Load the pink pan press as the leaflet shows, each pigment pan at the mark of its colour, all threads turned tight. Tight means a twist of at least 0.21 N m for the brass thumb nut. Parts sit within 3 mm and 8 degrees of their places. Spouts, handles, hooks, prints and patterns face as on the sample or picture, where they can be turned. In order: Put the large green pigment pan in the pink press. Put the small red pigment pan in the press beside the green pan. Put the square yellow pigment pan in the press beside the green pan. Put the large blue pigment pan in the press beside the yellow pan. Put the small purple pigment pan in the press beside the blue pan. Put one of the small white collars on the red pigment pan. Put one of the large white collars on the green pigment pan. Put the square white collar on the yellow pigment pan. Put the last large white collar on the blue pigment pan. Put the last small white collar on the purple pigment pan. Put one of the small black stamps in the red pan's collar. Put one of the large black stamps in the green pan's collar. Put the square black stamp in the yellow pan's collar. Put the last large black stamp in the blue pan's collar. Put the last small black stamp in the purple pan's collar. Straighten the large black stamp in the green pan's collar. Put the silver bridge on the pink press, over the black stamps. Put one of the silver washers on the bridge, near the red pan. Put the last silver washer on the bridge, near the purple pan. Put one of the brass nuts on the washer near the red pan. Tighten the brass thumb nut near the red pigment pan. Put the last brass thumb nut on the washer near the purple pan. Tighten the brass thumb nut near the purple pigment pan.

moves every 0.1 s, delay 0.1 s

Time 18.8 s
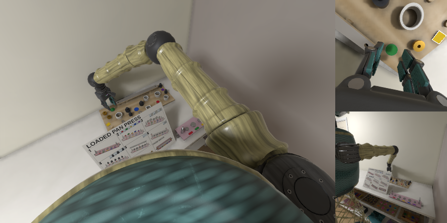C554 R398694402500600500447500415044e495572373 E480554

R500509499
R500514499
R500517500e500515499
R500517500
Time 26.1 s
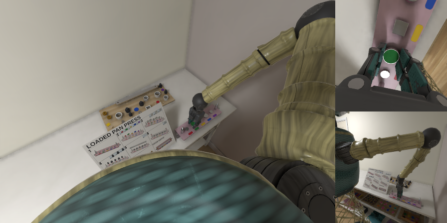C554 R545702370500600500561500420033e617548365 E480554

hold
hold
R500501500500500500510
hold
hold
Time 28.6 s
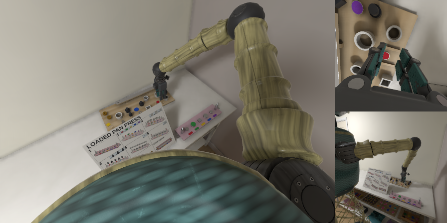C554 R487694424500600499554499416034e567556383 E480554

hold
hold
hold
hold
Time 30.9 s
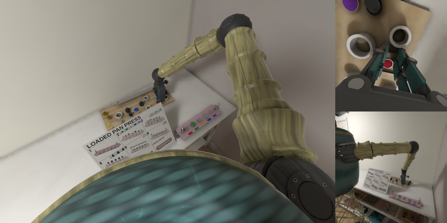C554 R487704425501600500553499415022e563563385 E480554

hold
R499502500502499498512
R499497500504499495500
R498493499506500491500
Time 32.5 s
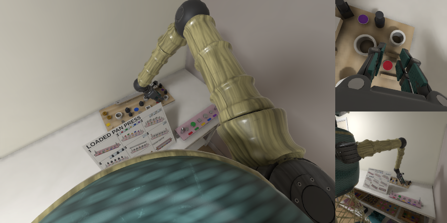C554 R484700423544585528554500416034e521551380 E480554

hold
hold
R500500499
hold
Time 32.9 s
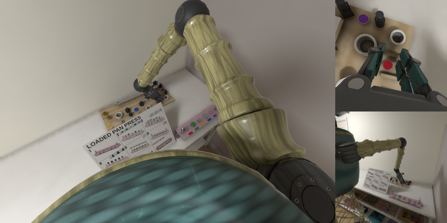C554 R484700423544585528554500416034e522551380 E480554

hold
hold
R499504500
R500508500e502509502
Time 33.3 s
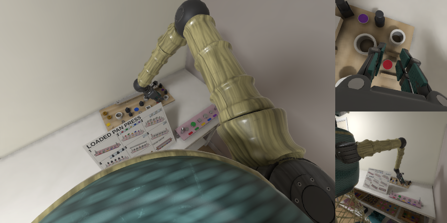C554 R484700423544585528554500416034e521552380 E480554

R500509500e501510502
R500507499
R500503499
hold
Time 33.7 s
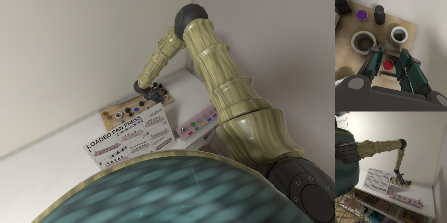C554 R484703423544585528554500416034e522554380 E480554

R500501499500500500486
hold
hold
hold
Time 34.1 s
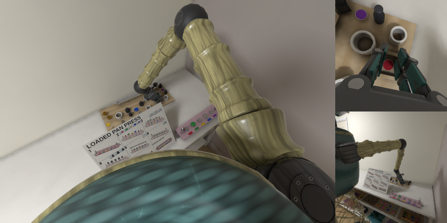C554 R484703423544585528554500416025e521554381 E480554

hold
R500501501501500500493
hold
R500501500500501500504
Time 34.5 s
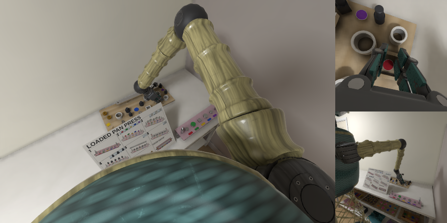C554 R484703423544585528554500416025e521554381 E480554

hold
hold
hold
hold
R503492498
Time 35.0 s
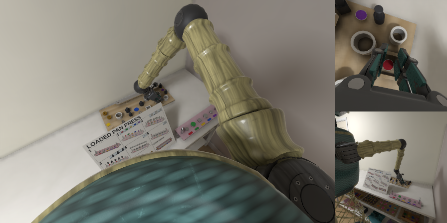C554 R484703423545585528553500415025e521555380 E480554

R508482494500499501500
R518475485e517470498
R528474476500499500500e522467497
R534477473e524467496
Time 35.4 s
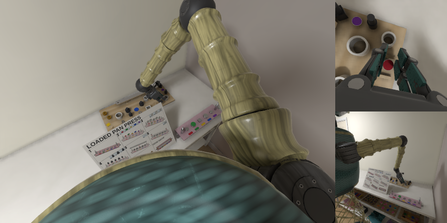C554 R492694417543585529555501416025e528543380 E480554

R538479472500499499500e525467495
R539479473499499499500e526468494
R539478474499499499500e528469493
R539477475499499500500e531471492
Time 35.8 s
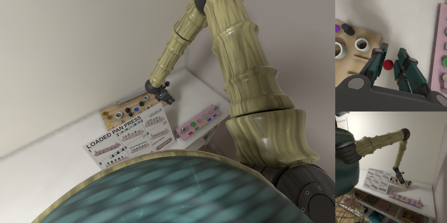C554 R509684405543585530557500418025e539529377 E480554

R540477475500499500500e531472491
R538483472e527476491
R535492467500499499500e522486494
R529504461e514498499
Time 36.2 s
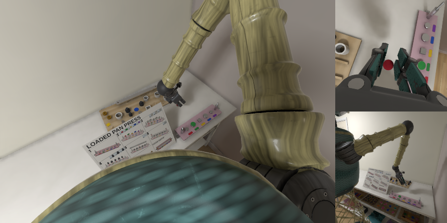C554 R526677393542585531558501419025e552519373 E480554

R522513458499499499500e506508504
R516522457e500519509
R511527459500499500500
R509530461
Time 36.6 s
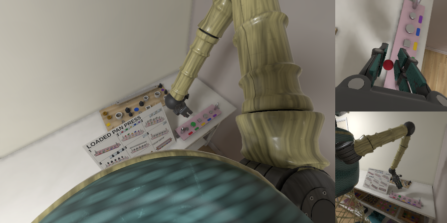C554 R534686374542585531559500420025e552526377 E480554

R508531465499499500500
R505527477
R503521488e499525507
R501511495
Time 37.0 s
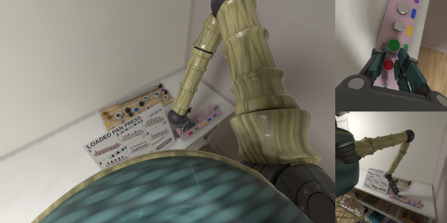C554 R537698364542585531560500420025e549539381 E480554

hold
hold
hold
R499500500
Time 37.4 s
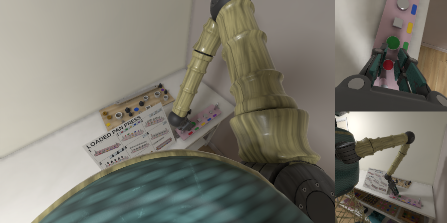C554 R537698363542585531560500420025e550540381 E480554

R499502500
R500503500
R500503500
R499503500
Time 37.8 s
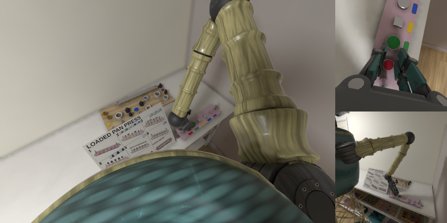C554 R537700363542585531560499420025e549542381 E480554

hold
R500500500
hold
hold
hold
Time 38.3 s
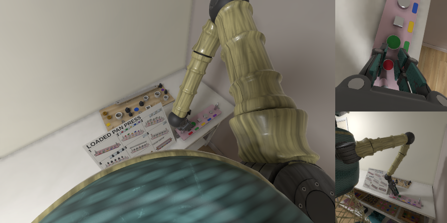C554 R537700363542585531560500420025e549542381 E480554

hold
hold
R500500500501500500510
hold
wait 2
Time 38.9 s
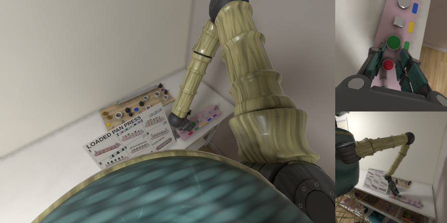C554 R537700363542585532560500420035e549542381 E480554

R499498500
R498489502499501501500
R497478506499504502500
R493469517498508503500e517464489
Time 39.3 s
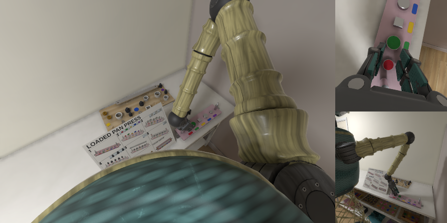C554 R536697364541586531559500419035e551536380 E480554

R488465529497511503500e520461486
R484468538497513504500e518467486
R480474542498514504500e515478490
R471481541498514505500e508491496
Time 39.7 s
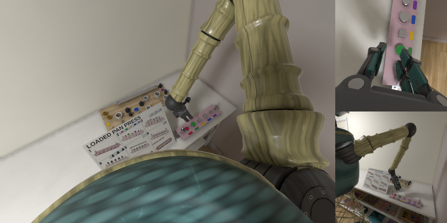C554 R530683378541589520544500410035e559522375 E480554

R463488536498513505497e499501501
R455497527499513505500e488511505
R450504518499513505500e481518508
R446507509499513505500e476520508
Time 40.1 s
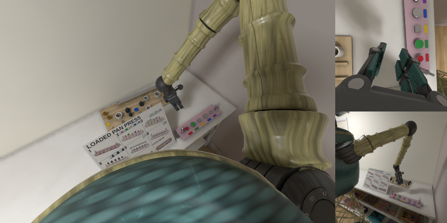C554 R512679392537592510525500403032e555526376 E480554

R446508501500513505500e474519507
R446508495500513506500e473516505
R445507493500513506500e473516504
R445507491500513506500e473516503
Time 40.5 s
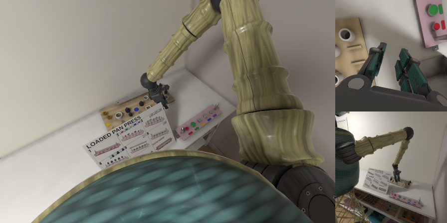C554 R488682392531595501504500400032e542534379 E480554

R446506489500513506500e473515502
R446506488501513506500e471515501
R446506488501513506500e470513499
R447506487501513506500e469513498
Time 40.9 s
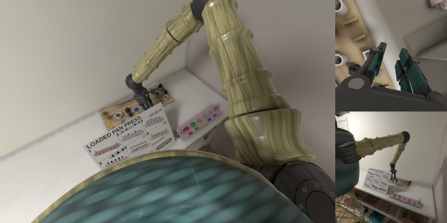C554 R464685387523597496484500401032e529540379 E480554

R446506487502513506500e469513497
R447506487502513505500e467512495
R446506486502513506500e466510493
R447506486503513506500e466510492
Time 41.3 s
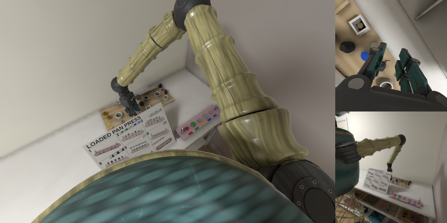C554 R441688381515599495465500406032e514545377 E480554

R447505486503513505500e465509490
R447506486503514505500e464509488
R447507485503514505500e463511487
R449510486503513505500e462512485
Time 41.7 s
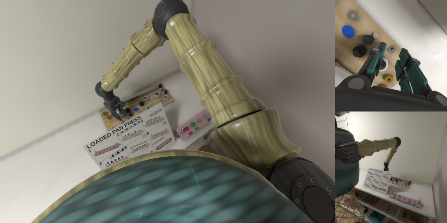C554 R417690375507600496446501416032e498550372 E480554

R452513487503512505500e463514484
R467516491503509504500e473514488
R481516495502506503500
R493510499
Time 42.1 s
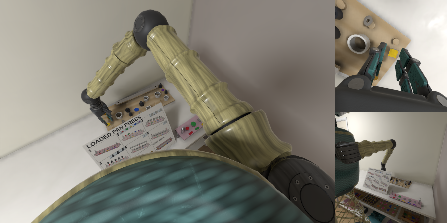C554 R400696370501600500433500426032e486557366 E480554

hold
R501499501501500500500
hold
hold
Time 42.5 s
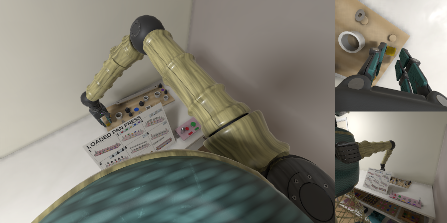C554 R398698370500600500432500426032e485557366 E480554

hold
hold
R501500500
R501500501
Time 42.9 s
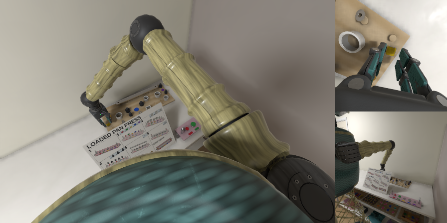C554 R398698370500600500432500426032e485557366 E480554

R501500501
hold
hold
hold
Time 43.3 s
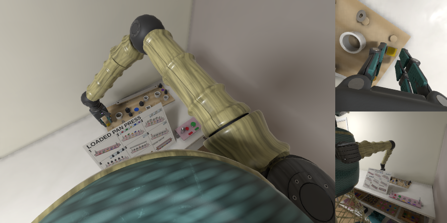C554 R399698370500600500432500426032e485557366 E480554

Re506505504
Re512514509
Re518519512
Re520524513
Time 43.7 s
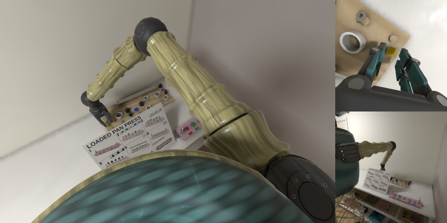C554 R399698370500600500432500426032e490562369 E480554

Re521524512
Re514518508
hold
hold
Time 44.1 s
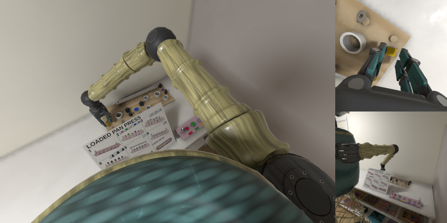C554 R399698370500600500432500426032e496569373 E480554

hold
hold
hold
R500504500
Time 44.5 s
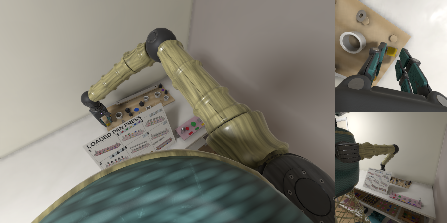C554 R399698370500600500432500426032e496569373 E480554

R499509500500501501500
R499514500
R500515500
R501513499
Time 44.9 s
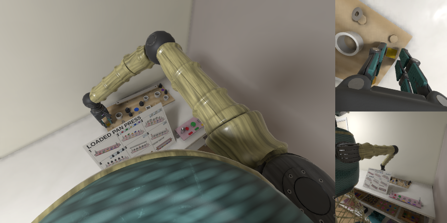C554 R398704370500600500432500427032e495573372 E480554

R501508500
R500503500
hold
R500500500500500500487
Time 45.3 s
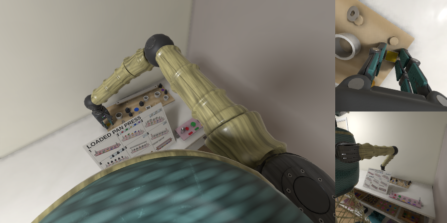C554 R399706370500600500432500427032e494574372 E480554

hold
hold
hold
hold
R500500500500500500492
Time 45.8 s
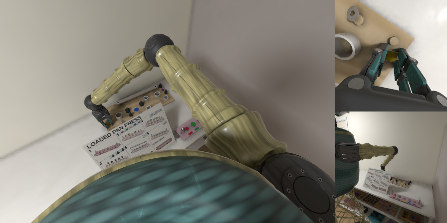C554 R399706370500600500432500427025e494574372 E480554

hold
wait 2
Re503502501
R499500499
hold
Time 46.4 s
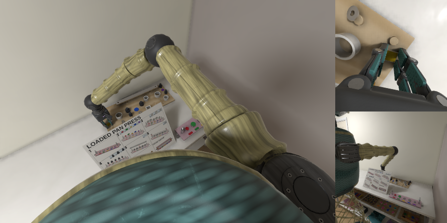C554 R399705370500600500432500427025e495574372 E480554

hold
hold
R500489500
R502478500500499500500
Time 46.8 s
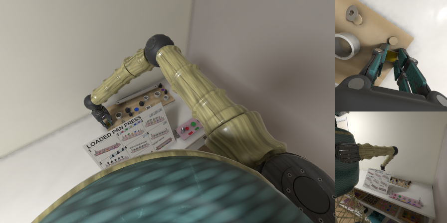C554 R399704370499600500432500427025e495573372 E480554

R509471502500496500500e513480506
R519472504500493499500e522480509
R533477509500490500500e532478512
R545485512499488500500e541480514
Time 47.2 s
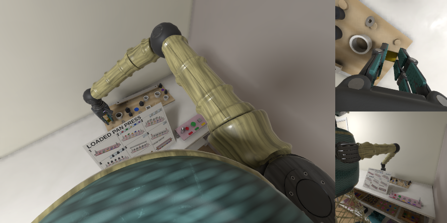C554 R407693372500600501439500420025e504563376 E480554

R551493513499487499500e545487514
R553499513500487499500e544490512
R553502513500487499500e544491510
R553501513499487499500e546493509
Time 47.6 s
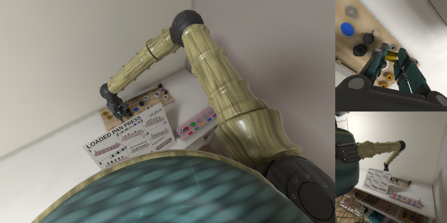C554 R430691378500600500456500410025e524558381 E480554

R554502513500487499500e545493507
R554502514500487500500e545493505
R552502514500487500500e545494503
R552502514500487499500e547497502
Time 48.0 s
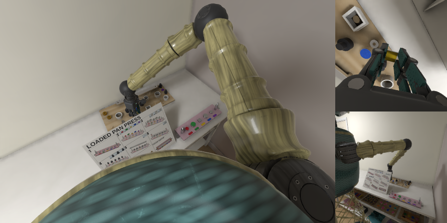C554 R453692384499600500475500403025e544554384 E480554

R552501514500487499500e546496500
R553501514500487499500e546495498
R552502511500487500500e546496496
R553502509500487499500e544498495
